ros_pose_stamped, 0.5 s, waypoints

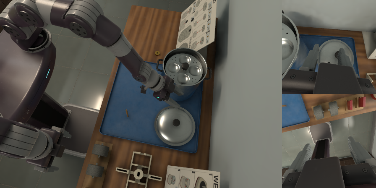R 333 -196 341, 0 0 -100, 0 -100 0, 94. L 690 132 203, 75 -7 -66, -9 -100 0, 50. Base. Camera 606 -194 971, -10 37 -92, 97 24 0
right_pose: {position: {x: 0.3332, y: -0.1964, z: 0.3407}, orientation: {x: 1.000, y: 0.000, z: -0.001, w: 0.000}}
right_gripper: {position: 0.0940}
left_pose: {position: {x: 0.6901, y: 0.1324, z: 0.2031}, orientation: {x: 0.909, y: -0.041, z: 0.415, w: 0.021}}
left_gripper: {position: 0.0501}
base: {forward: 0.0000, left: 0.0000, turn_left: 0.000}

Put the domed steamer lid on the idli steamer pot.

right_pose: {position: {x: 0.3332, y: -0.1966, z: 0.3406}, orientation: {x: 1.000, y: 0.000, z: -0.001, w: 0.000}}
left_pose: {position: {x: 0.6929, y: 0.0701, z: 0.1139}, orientation: {x: 0.896, y: -0.085, z: 0.434, w: 0.041}}
base: {forward: 0.0000, left: -0.0001, turn_left: 0.000}
